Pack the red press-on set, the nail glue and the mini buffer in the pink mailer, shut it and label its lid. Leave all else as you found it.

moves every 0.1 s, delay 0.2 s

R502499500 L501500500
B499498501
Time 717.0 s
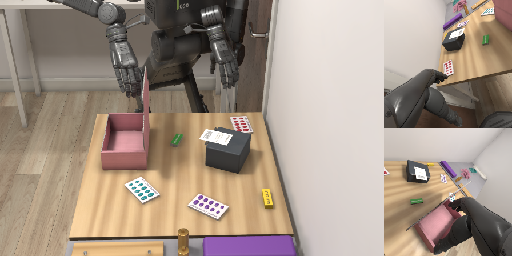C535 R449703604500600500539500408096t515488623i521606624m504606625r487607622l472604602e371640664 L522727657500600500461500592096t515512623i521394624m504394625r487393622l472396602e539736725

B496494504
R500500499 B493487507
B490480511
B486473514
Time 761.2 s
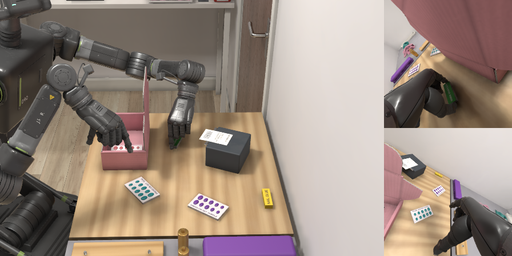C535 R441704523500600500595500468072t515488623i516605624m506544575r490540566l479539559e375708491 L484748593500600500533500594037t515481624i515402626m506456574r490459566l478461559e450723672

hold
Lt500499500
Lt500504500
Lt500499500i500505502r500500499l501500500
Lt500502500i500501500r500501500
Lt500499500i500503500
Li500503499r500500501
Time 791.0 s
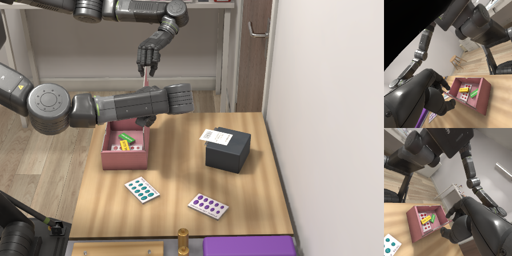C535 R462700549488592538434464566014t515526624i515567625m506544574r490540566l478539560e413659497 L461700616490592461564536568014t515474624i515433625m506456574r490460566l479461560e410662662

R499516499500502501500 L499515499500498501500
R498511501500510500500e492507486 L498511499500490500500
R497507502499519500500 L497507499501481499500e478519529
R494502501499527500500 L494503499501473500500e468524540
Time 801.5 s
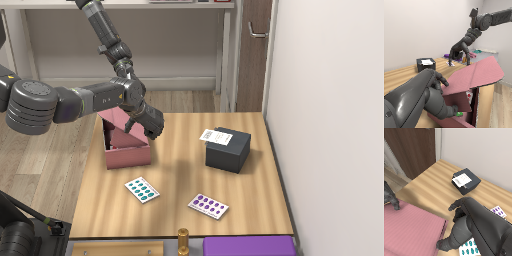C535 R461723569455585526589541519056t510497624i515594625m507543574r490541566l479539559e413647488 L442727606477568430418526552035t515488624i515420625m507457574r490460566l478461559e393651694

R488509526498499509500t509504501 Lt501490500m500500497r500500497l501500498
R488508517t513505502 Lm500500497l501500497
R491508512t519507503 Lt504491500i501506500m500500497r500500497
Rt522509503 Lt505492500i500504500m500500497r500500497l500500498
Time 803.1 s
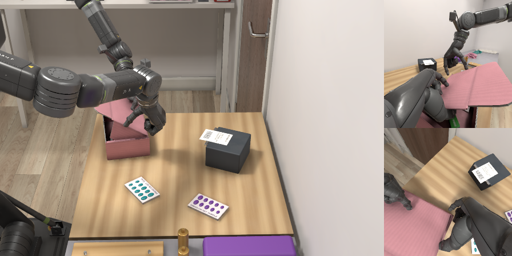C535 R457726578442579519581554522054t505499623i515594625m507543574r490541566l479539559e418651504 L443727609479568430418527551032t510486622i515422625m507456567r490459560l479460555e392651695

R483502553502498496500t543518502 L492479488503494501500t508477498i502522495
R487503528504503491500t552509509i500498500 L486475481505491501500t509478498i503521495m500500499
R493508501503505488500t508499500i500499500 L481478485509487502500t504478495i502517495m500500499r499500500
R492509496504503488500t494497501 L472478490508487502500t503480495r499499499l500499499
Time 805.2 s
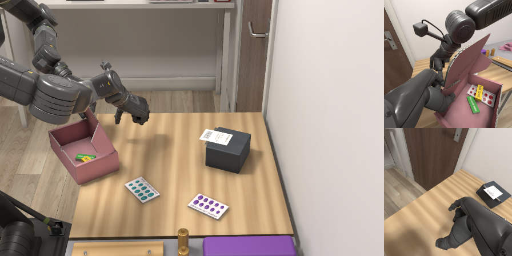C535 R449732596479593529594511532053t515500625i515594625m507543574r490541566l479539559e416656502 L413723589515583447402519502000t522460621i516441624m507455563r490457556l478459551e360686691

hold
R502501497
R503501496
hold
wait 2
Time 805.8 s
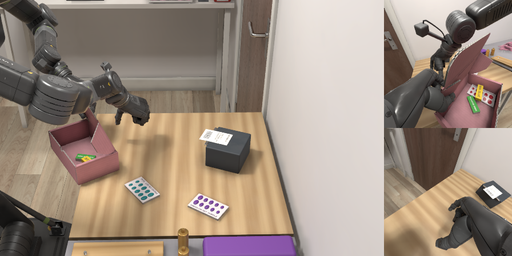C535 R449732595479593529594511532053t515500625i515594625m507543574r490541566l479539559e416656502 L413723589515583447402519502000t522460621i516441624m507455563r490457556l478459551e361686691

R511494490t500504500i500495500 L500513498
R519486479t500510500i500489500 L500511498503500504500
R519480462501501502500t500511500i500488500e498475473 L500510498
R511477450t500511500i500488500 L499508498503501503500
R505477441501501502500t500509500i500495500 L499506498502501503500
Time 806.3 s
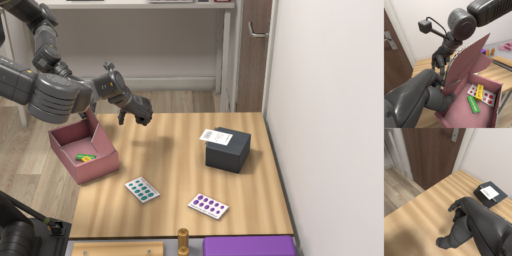C535 R453729590479593529594511531043t515506625i515586625m507543574r490541566l479539559e416651496 L413723589516583446402519501000t522460621i516441624m507455563r490457556l478459551e360686691

R501478440t500503500i500496500 L499505498
R497481439499500500500t500502500i500498500e476476454 L499504499501500502500
R494484439497500499500t500499500e473477457 L499502499
R488487441496500497500t500506499i501492499m500501499r500500499l500500499e469481459 L499501500501500501500
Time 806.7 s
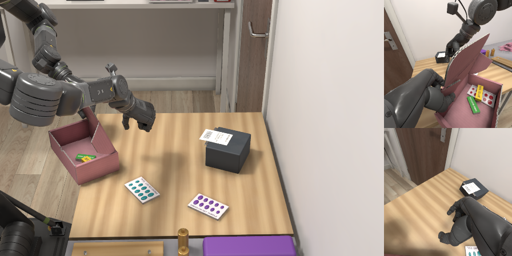C535 R455719563478593530595512530030t515515625i515577625m507543574r490541566l479539559e408641477 L414723589516583446402520501000t522460621i516441624m507455563r490457556l478459551e360686692

R482488443495499496500t500502500i500499500m500501500r500499500l500500501 L499500500
R477486444495497495500 L499500500501501501500
R476484446497497494500r500500501l500500501
R478486454500496493500
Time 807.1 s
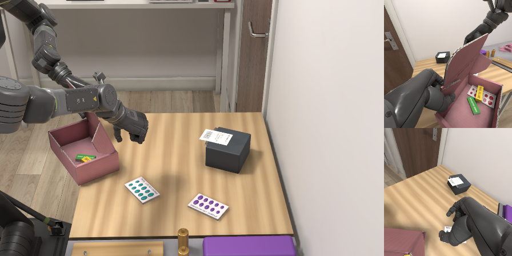C535 R450714542482595525595510530026t515518624i515574625m507544574r490540566l479539560e393635460 L414723589516582446402520501000t522461622i516442624m507455563r490457556l478459551e359686692

R483489465502496493500i500501500
R490494481502497495500
hold
hold
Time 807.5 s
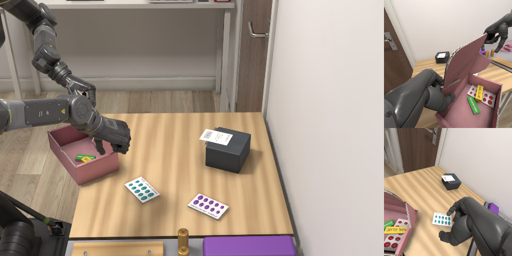C535 R441709524491597525594499535028t515517625i515576625m507544574r490540566l479539560e375633449 L413722589516583446402520502000t522461622i516442624m507455563r490457556l478459551e360686692

hold
hold
hold
hold
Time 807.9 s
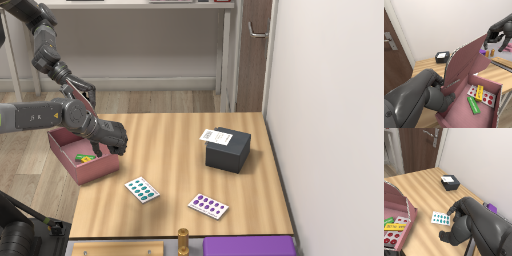C535 R441709524491597525593499536028t515517625i515576625m507544574r490540566l479539560e375633449 L413723589516583446402520502000t522461622i516442624m507455563r490457556l478459551e360686692

R499499501
R499499502
hold
hold
hold
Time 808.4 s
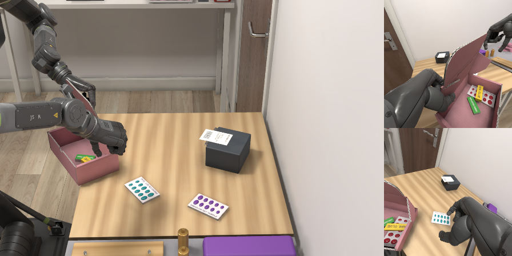C535 R441709524491597525593499536028t515517625i515576625m507544574r490540566l479539560e375633449 L413723589516583446402520502000t522461622i516442624m507455563r490457556l478459551e360686692

hold
Le489507495
Le477514491
Le472518488
Le472518486
Le471518484
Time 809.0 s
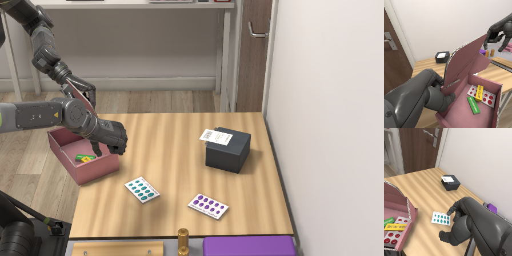C535 R441709524491597525593499536028t515517625i515576625m507544574r490540566l479539560e375633449 L413723589516583446402520502000t522461622i516442624m507455563r490457556l478459551e352690689

Le471516481
Le471516479
Le476513481
hold
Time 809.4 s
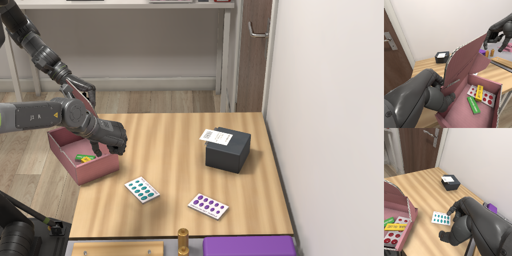C535 R441709524491597525593499536028t515517625i515576625m507544574r490540566l479539560e375633449 L413723589516583446402520502000t522461622i516442624m507455563r490457556l478459551e339697682

hold
hold
L510501503501503501500t498473486i506528485
L519501505500506501500
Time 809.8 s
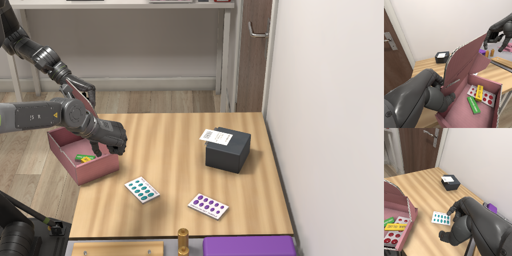C535 R441709524491597525593499536028t515517625i515576625m507544574r490540566l479539560e375633449 L413723589516583446402520502000t522461622i516442624m507455563r490457556l478459551e336699680

L525501508500508502500
L526500508500509502500
L526500508501509502500
L526501507501509502500
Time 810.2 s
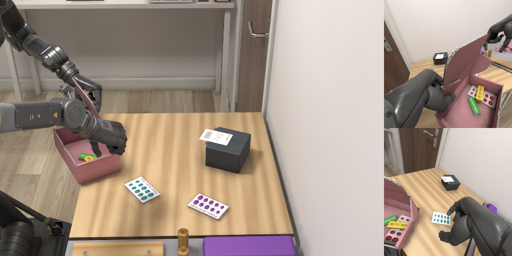C535 R441709524491597525593499536028t515517625i515576625m507544574r490540566l479539560e375633449 L420723590511582444402519510000t522460621i516442624m507455563r490457556l478459551e347694685

L526501506500509502500
L525500506500509502500
L525499506500509501500
L524499506500508501500
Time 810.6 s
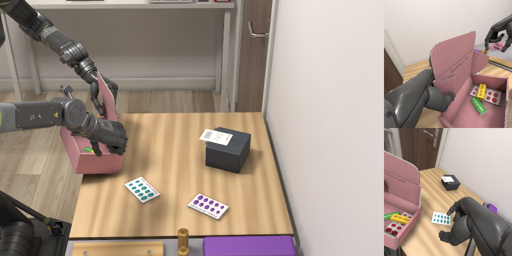C535 R441709524491597525593499536028t515517625i515576625m507544574r490540566l479539560e375633449 L430723593501582443404517522000t523459621i516442624m507455563r490457556l478459551e361687690

L521499505500507501500
L517499504500506501500t496476487
L510499503
hold
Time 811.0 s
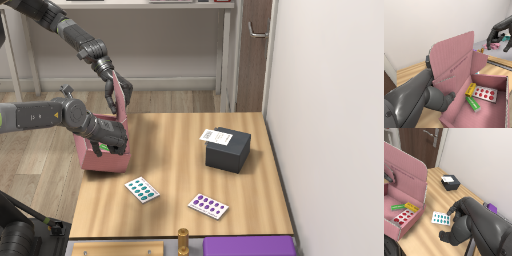C535 R441709524491597525593500536028t515517625i515576625m507544574r490540566l479539560e375633449 L439723595494582444407516533000t523459621i516442624m507455563r490457556l478459551e372679692

hold
hold
Lt495479489i505526487
L500499501t494486494i503519492r500500499l500499499
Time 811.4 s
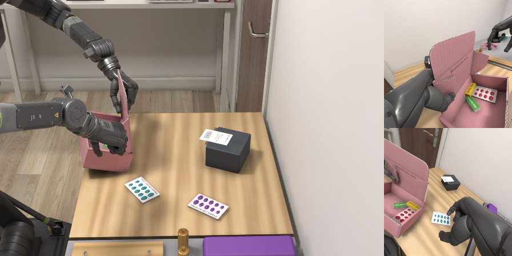C535 R441709524491597525593500536028t515517625i515576625m507544574r490540566l479539560e375633449 L441723595492582444408515535000t523459621i516442624m507455563r490457556l478459551e373679692

L505498501500501500500
L510498502500503499500
L513498502500503498500t495484493e514489500
L512499503501503498500t496482492i504521491l500500501e513490500
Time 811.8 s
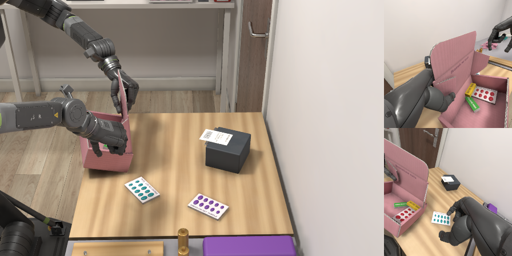C535 R441709524491597525593499536028t515517625i515576625m507544574r490540566l479539560e375633449 L443722595492582444408516536000t521460621i516442624m507455563r490457555l478458550e375677692

L510499503501503497500t498478489i505524488
L509499502501504495500t499475487i506527486
L508498501501504494500t499476488i505526487
L508498502501504494500t499475487i506526486
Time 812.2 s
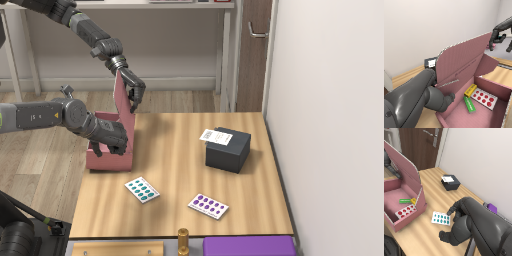C535 R441709524491597525593500536028t515517625i515576625m507544574r490540566l479539560e375633449 L448722596493583445411521542000t521460622i516442624m507454563r490457555l478458551e379674692

L507499502501503494500t499473486i506528485
L508499502501503494500
L507499502501504494500
L508499503501504494500
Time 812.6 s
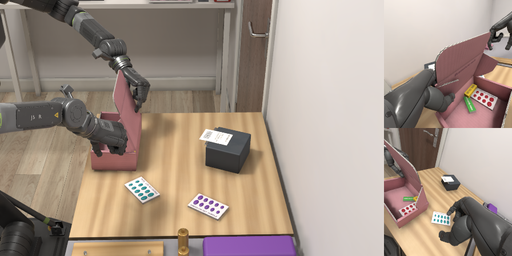C535 R441709524491597525593500536028t515517625i515576625m507544574r490540566l479539560e375633449 L451722596498584446416528546000t521460622i516442624m507454563r490457555l478458551e381672691

L507500503501503494500
L507500502501503494500
L507499503501503494500t498480490i504521490l501500500
L507499503500503494500t497483492i503518492
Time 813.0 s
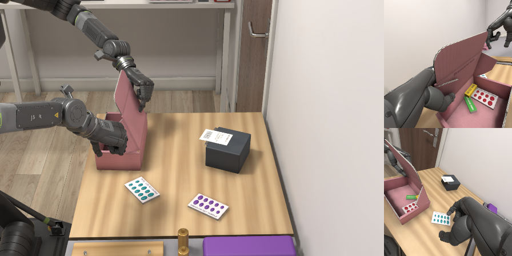C535 R441709524491597525593500536028t515517625i515576625m507544574r490540566l479539560e375633449 L454722597501585447420533550000t521460622i516443624m507455563r490457555l478458551e383671691

L505500503500503493500
L502501502500502493500e498503499
L499501502501501494500
L496502502501500495500
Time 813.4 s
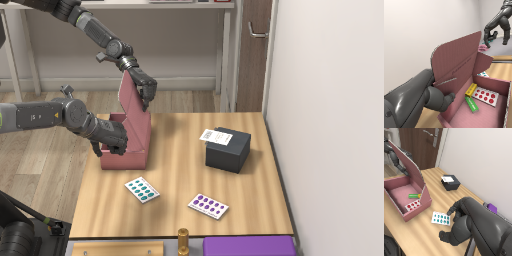C535 R441709524491597525593500536028t515517625i515576625m507544574r490540566l479539560e375633449 L457723598507584447426540554000t522460621i516442624m507455563r490457555l478458551e383672690

L496501501500500497500
Lt497482492i504520491
Lt498479490i505523489
Lt498475487i505526486
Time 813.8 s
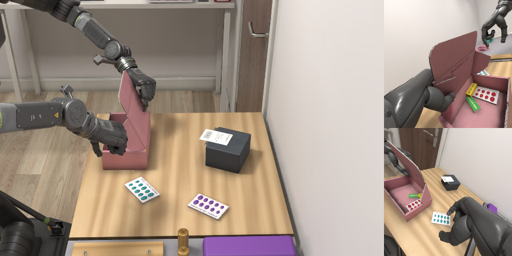C535 R441709524491597525593500535028t515517625i515576625m507544574r490540566l479539560e375633449 L456723598510584447427543554000t522460621i516442624m507454563r490457555l478458551e382672691

Lt498474486i506528485
R497494507497497497500t500506500i500494500 Lt498472485i506530484
R494486518493492492500t500512500i500489500 Lt498472486
R490479529490487487500t500512500i500488500
R487477536489484484500t500512500i501488500
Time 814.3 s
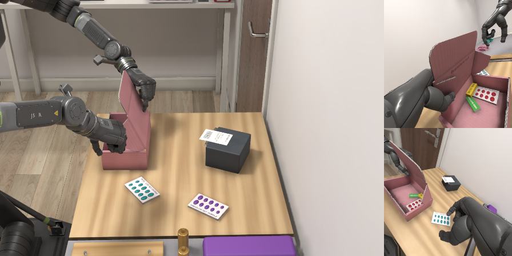C535 R440706529496598518590495542016t515525625i515569626m507544574r490540566l479539560e376633449 L456723598510584447427543554000t523459621i516442624m507454563r490457555l478458551e382672691

R484480540490486482500t500504499i501495499r500500499l500500499e518503510
R482485542491489480500t501516495i502484495m500500498r500500498l500500498e523509514
R480495541493496481500t500503500i500497500m499500500r499500500l501500500e529519520
R480509537496504483500t500508498i501492498m499500500r500500499l500500499
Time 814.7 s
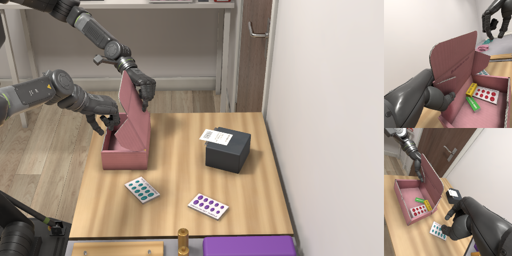C535 R435699544520598505578481559000t516539622i517554623m507544573r490540565l479539559e383634453 L456723598510584447428543554000t523459622i516442624m507454563r490457555l478458551e382672691

R483522532499511485500t499494502i499506502m500500501r500500501l500500501
R487533526501515486500t500503499i500497499
R492538524499517484500t501513495i502488495m500500498r500501498l500500498e523563549
R499539525496516482500t500501500i500500501m500499500r500501500l501500500e519562558
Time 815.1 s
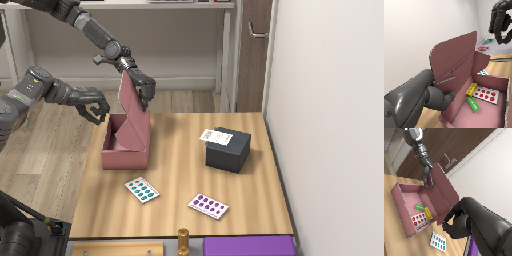C535 R430707555537593499581468549000t515537623i516555624m506544574r490540566l478539560e395652466 L456723598510584447428543554000t523459622i516442624m507454563r490457555l478458551e382672691

R505535526492517484500t500494502i499506502r500500501e515555564
R510530524489520492500t500494502i499506502m500500502l500500501e511545565
R514521520490522501500e508532559
R514515514492523509500e505521549
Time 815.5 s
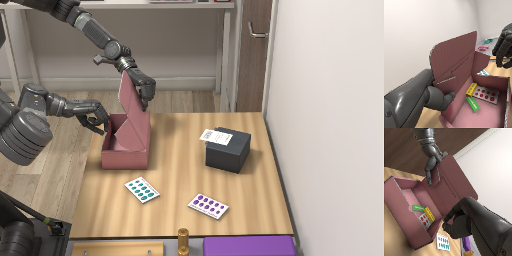C535 R432722565551583480584456532000t515536624i516557625m506543574r490540566l479539559e402674490 L456723599510584447428543554000t523459622i516442624m507454563r490457555l478458551e382672691

R514511508495523514500e503514539
R514511505498522517500e501510532
R514514504501521517500e499509526
R514519503503521517500e497509524
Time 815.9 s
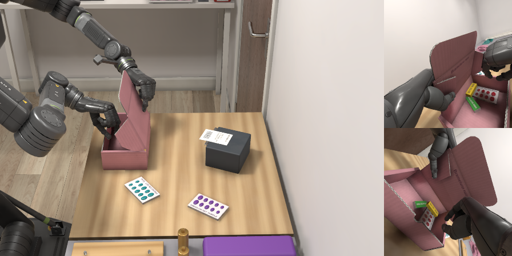C535 R437728569527588460596474506001t515535624i516558625m506544575r490540566l478539559e403681507 L456723599510584447428543554000t523459622i516442624m507454563r490457555l478458551e382672691

R513525501504519515500e496509520
R511529500504513511500
R508528499503507506500
R504522499
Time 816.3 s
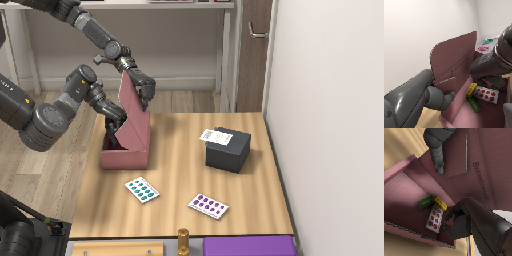C535 R441738570497592462598495480001t515535624i516558625m506544575r490540566l478539559e402685516 L456723599510584447428543554000t523459622i516442624m507454563r490457555l478458551e382672691

R501514499
R499505500500500499500
hold
hold
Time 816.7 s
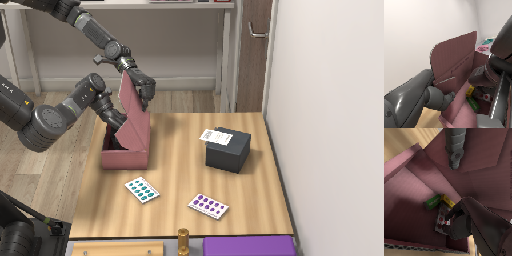C535 R442744570494593463597497477001t514535624i516558625m506544575r490540566l478539559e400687518 L456723599510584447428543554000t523459622i516442624m507454563r490457555l478458551e382672691

R499501502
R498501506
R498501509t502500500 Lt496473485
R497501509
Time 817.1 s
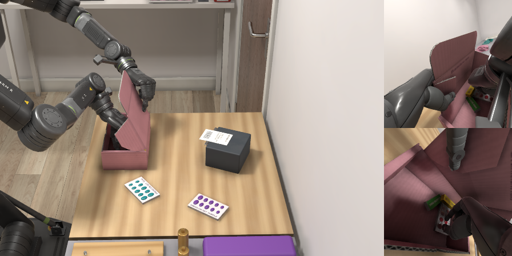C535 R442744571494593463597497477000t514536624i516558625m506544575r490540566l478539559e400687519 L456723599510584447428543554000t523459622i516442624m507454563r490457555l478458551e382672691

R497501508t503499501
R497501508
R498501508
R498501508
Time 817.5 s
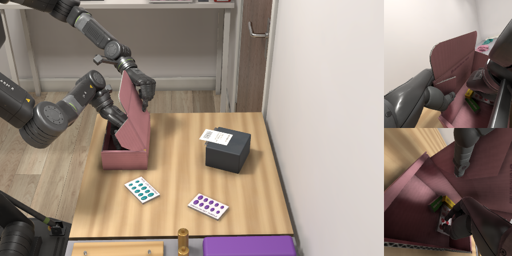C535 R442744575494592462597497477000t514537624i516558625m506544575r490540566l478539559e400687523 L456723599510584447428543554000t523459621i516442624m507454563r490457555l478458551e382672691

hold
Rt504497501
hold
hold
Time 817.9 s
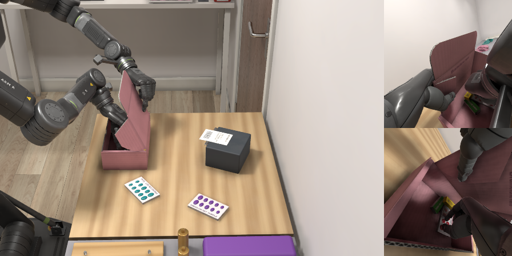C535 R442744577494593462597497477000t514537624i516558625m506544575r490540566l478539559e400687525 L456723599510584447428543554000t523459621i516442624m507454563r490457555l478458551e382672691

R498497499t504491500i499506500
R498492499501499499500t504483500i499513500
R499485499502495495500t503477499i499516500e505495488
R499479498504491491500t499482500i500517500e506493480
R496476496507489489500t497486500i500516500
R493474494509489488500t497487500i500517500
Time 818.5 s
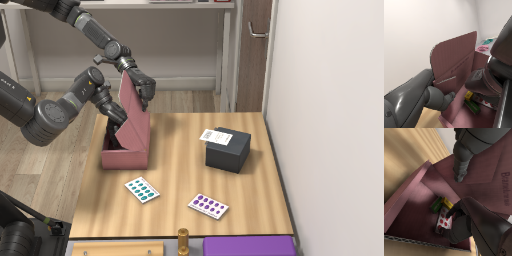C535 R442740577500593464598493481025t518518624i515572626m506544575r490540566l478539559e402686521 L456723599510584447427543554000t523459621i516442624m507454563r490457555l478458551e382672691

R490473492511490487500t498488500i500514500
R486474491512492488500t499489500
R481477489513495489500t499491500
R478479487513497491500t499492499e490498469
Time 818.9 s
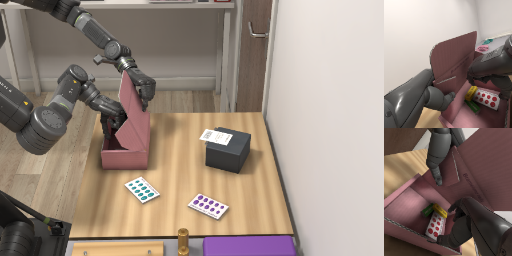C535 R440730576521595478597477494048t516505625i515592626m506544575r490540566l478539559e400684507 L456723599510584447428543554000t523459622i516442624m507454563r490457555l478458551e382672691

R477481485513500492500t500498500e489499471
R477484484513502493500t500502500e486501474
R477490480512505494500e483504476
R478493477511506494500
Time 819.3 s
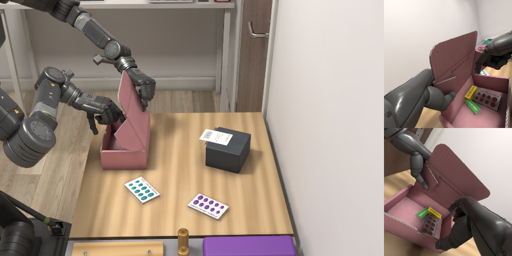C535 R431721571535594498593465490056t515498625i515594626m506544575r490540566l478539559e396684495 L456723599510584447428543554000t523459622i516442624m507454563r490457555l478458551e382672691

R482499472509507496500
R488501468508507498500
R497502465508506502500e483488465
R505500465509504505500e486479461
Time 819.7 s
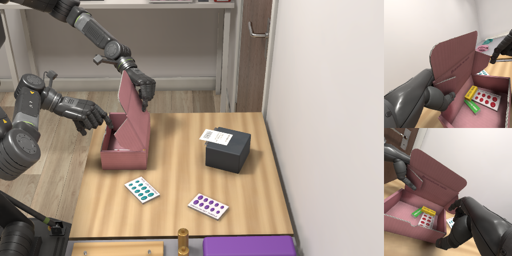C535 R423720560541591508589462477054t515500625i515594626m506544575r490540566l478539559e387685483 L456723599510584447428543554000t523459622i516442624m507454563r490457555l478458551e382672691

R513497466510502506500e487471459
R518494469511500507500
R522492472511498508500
R524491476512497508500
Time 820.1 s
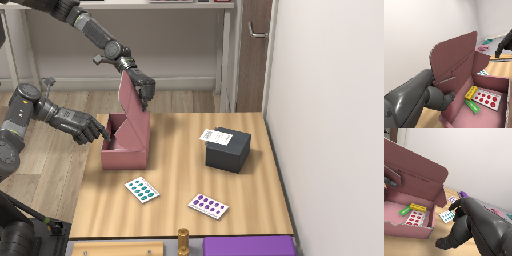C535 R426720549536592517591471469054t515500625i515594626m506544575r490540566l478539559e381674467 L456723599510584447428543554000t523459622i516442624m507454563r490457555l478458551e382672691

R527491480513498508500
R529491485513498507500
R532492490513498507500
R533494495513499506500e504484495
